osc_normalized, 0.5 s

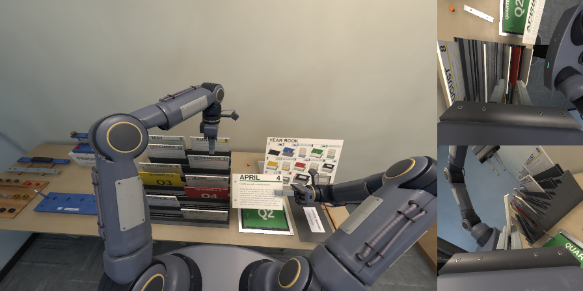R 368 -227 1023, 3 100 -7, 71 -7 -70, 5. L 479 54 1154, -25 0 -97, -97 1 25, 26. Base. Camera 55 3 1595, 71 4 -70, 5 -100 0

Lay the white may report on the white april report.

[-0.026, -0.336, -0.175, -0.079, 0.564, -0.061, 1.00, 0.359, 0.652, -0.009, -0.006, -0.161, 0.000, 0.53, 0.000, 0.000, 0.000]
